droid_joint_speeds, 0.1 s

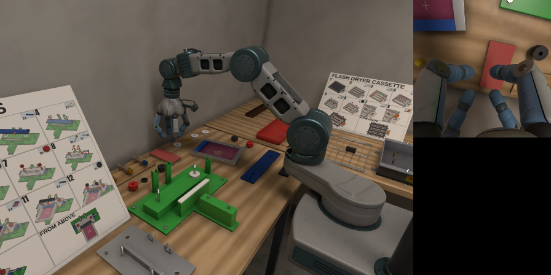R joints 21 -26 44 64 1 70 -52, 713 -13 97, 4 0 -100, 55 83 2, 40, tips 0 -30 157, 30 0 158, 0 30 157, -30 0 158. Torso joints 586. Base. Camera 79 683 551, 50 -75 -44, -82 -57 5

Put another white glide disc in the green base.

[0.09, 0.18, 0.22, -0.05, 0.08, -0.37, 0.25, 0.75, 0.000, 0.000, 0.000, 0.000, 0.000, 0.000, 0.000, 0.000, 0.000, 0.000, 0.000, 0.000, 0.000, 0.000, 0.000, 0.00]
